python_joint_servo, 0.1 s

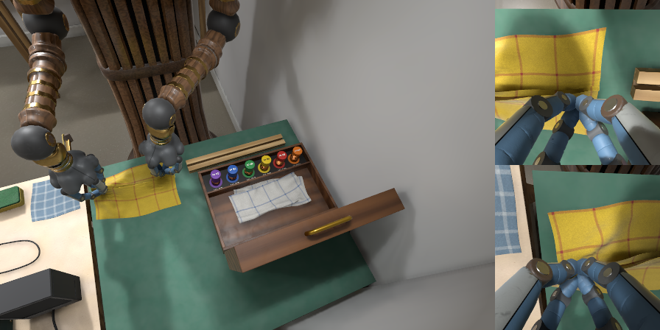R joints -5 -23 13 115 13 -93 -52, 352 -276 73, 0 14 -99, 69 71 10, 2, tips 0 -10 179, 9 0 181, -3 12 181, -13 4 178. L joints -28 -10 -15 105 3 -90 -2, 348 -65 73, 0 -14 -99, -72 68 -9, 0, tips 0 8 179, 11 -2 181, -2 -9 180, -13 2 177. Torso joints 606. Camera 839 -25 922, -43 25 -87, 35 93 9
right.servo_j([-0.084, -0.409, 0.223, 2.014, 0.224, -1.630, -0.916])
right.gripper.move(0.002)
right.move_thumb(0.000, -0.010, 0.179)
right.move_index(0.009, 0.000, 0.181)
right.move_middle(-0.003, 0.012, 0.181)
right.move_ring(-0.013, 0.004, 0.178)
left.servo_j([-0.483, -0.182, -0.254, 1.838, 0.055, -1.569, -0.028])
left.gripper.move(0.000)
left.move_thumb(0.000, 0.008, 0.179)
left.move_index(0.011, -0.002, 0.181)
left.move_middle(-0.002, -0.009, 0.180)
left.move_ring(-0.013, 0.002, 0.177)
torso.move(0.606)

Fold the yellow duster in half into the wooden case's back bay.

right.servo_j([-0.084, -0.408, 0.222, 2.002, 0.223, -1.620, -0.917])
right.gripper.move(0.000)
right.move_thumb(0.000, 0.027, 0.150)
right.move_index(-0.041, 0.000, 0.132)
right.move_middle(0.000, -0.041, 0.131)
right.move_ring(0.033, 0.000, 0.137)
left.servo_j([-0.484, -0.155, -0.266, 1.793, 0.065, -1.546, -0.005])
left.gripper.move(0.040)
left.move_thumb(0.000, 0.035, 0.180)
left.move_index(0.037, 0.002, 0.179)
left.move_middle(0.002, -0.037, 0.181)
left.move_ring(-0.040, -0.001, 0.179)
